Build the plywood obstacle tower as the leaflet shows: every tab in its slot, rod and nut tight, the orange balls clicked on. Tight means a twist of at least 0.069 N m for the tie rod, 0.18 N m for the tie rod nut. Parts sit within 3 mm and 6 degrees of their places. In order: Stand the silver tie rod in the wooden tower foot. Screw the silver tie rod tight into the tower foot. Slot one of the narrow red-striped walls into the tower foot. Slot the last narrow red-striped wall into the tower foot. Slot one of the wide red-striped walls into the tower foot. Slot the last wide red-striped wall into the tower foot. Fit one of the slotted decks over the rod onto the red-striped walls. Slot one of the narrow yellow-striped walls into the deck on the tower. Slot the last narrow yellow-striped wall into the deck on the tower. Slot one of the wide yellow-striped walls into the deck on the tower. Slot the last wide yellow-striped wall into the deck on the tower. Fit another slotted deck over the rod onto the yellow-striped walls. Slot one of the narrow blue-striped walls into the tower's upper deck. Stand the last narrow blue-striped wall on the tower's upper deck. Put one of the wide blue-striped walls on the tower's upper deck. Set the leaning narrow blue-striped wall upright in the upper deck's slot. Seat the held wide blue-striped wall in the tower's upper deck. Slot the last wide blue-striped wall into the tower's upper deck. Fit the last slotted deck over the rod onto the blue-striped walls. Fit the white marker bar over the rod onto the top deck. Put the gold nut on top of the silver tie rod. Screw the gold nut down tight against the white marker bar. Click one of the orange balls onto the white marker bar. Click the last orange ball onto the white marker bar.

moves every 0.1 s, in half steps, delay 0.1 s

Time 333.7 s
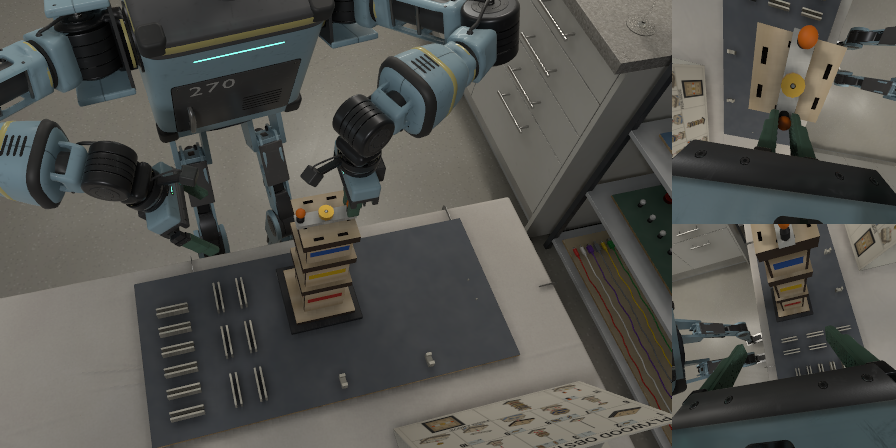C558 R459726392555582515525501403110e353678396 L522723402499600500474499596016e576666456

hold
hold
hold
L500494500
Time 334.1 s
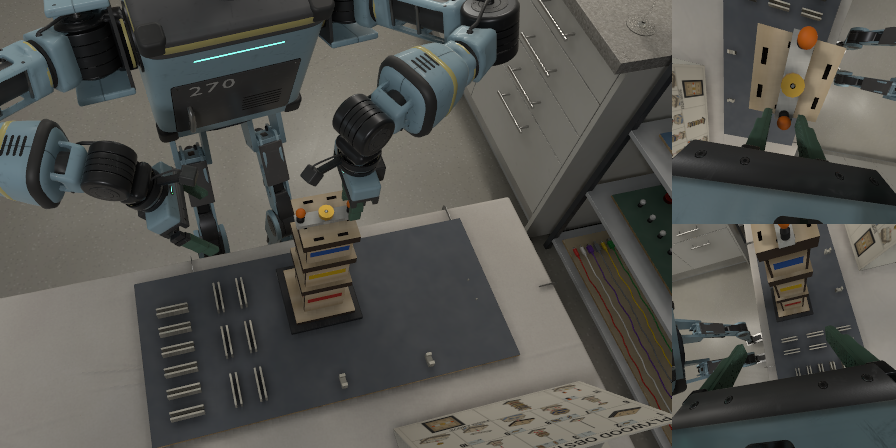C558 R458726392555582515525501403110e353678396 L522722402499600501474499596033e576666456

L500478500
L500464500
L500458500
L505462503
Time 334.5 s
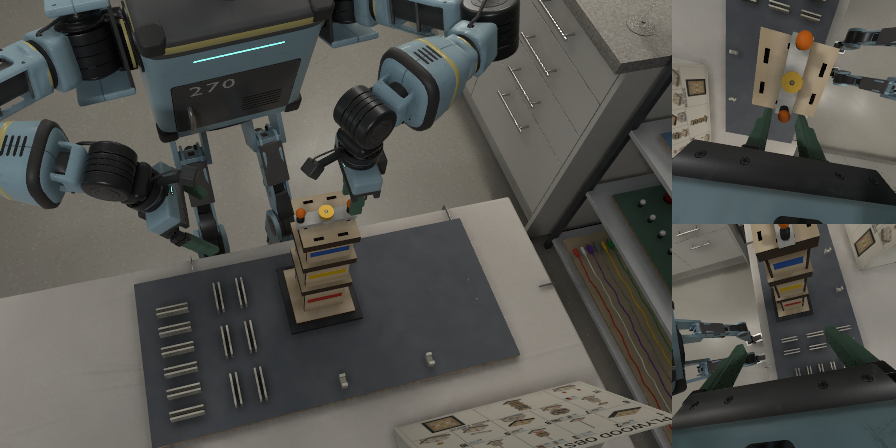C558 R459726392555582515525501403110e353678395 L522717402500600501474499596033e575664456

L513470506
L525482511
L537492517
L555498526
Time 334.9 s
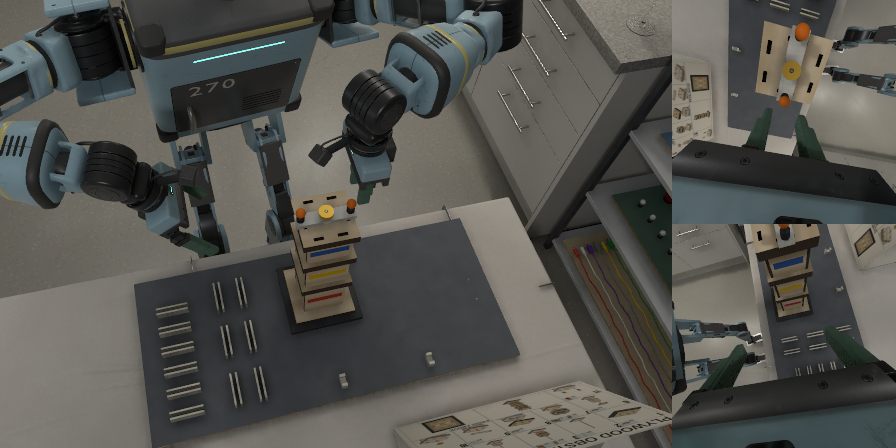C558 R458726392555582515525501403110e353678396 L526711403499600500474499596033e577662459

L573500535
L585500539e547512564
L592500541e545512571
L592500543502500499500e541514573
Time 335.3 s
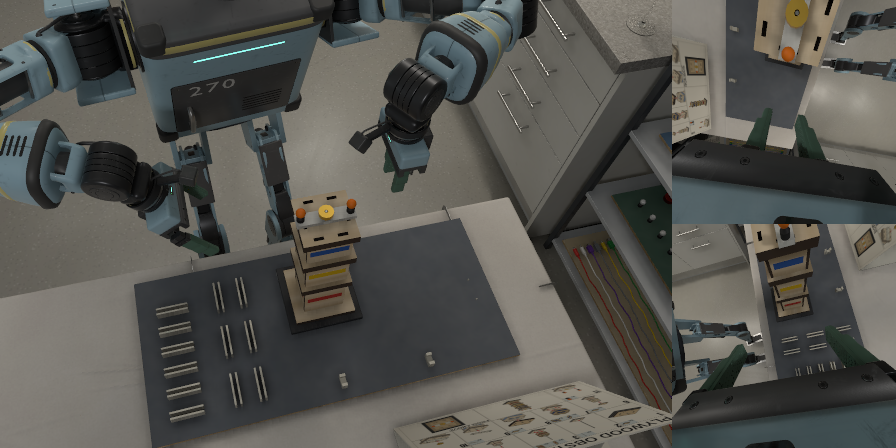C558 R459726392555582515525501403110e353678396 L542711411499600500474500597033e586664470

L595502544
L590498542502500499540
L582502538502500499540
L567500530499500498540
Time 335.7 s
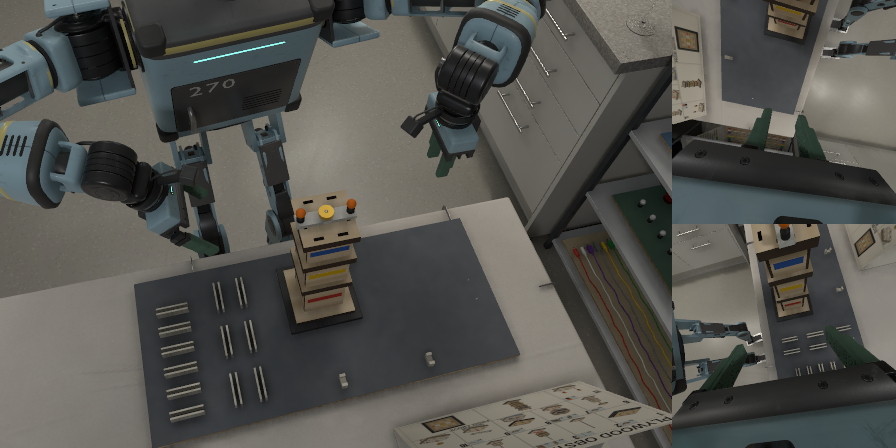C558 R459726392555582515525501403110e353678395 L562711420499600501474499597042e594669486

L546500523499500498540
L525500513502500499540
L509500503500500500533
hold
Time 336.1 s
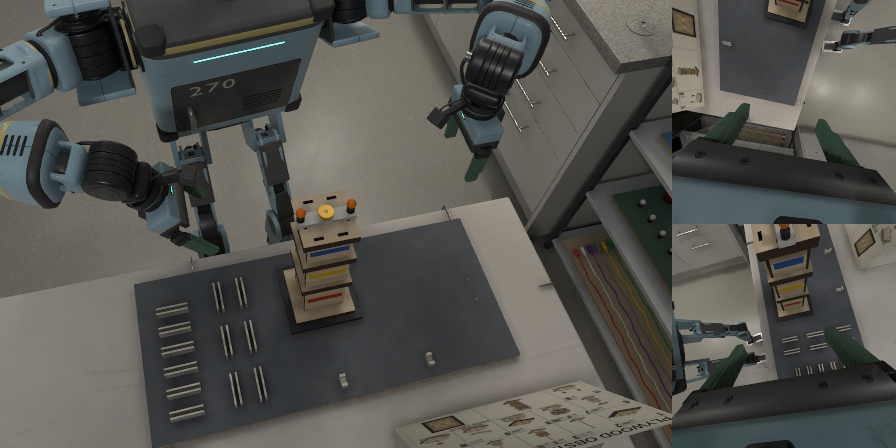C558 R459726392555582515525501403110e353678395 L570711424499600501474499597099e597672494

hold
L500500500
hold
hold
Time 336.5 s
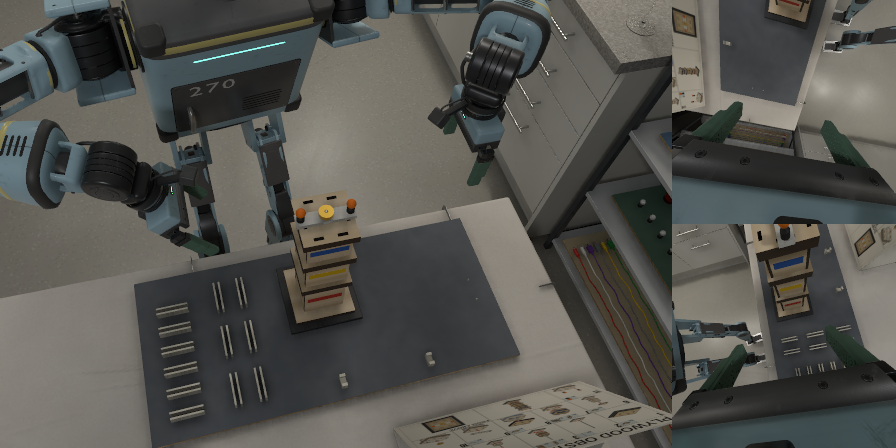C558 R459726392555582515525501403110e353678395 L571711424499600501474499597110e597672494

hold
hold
hold
hold
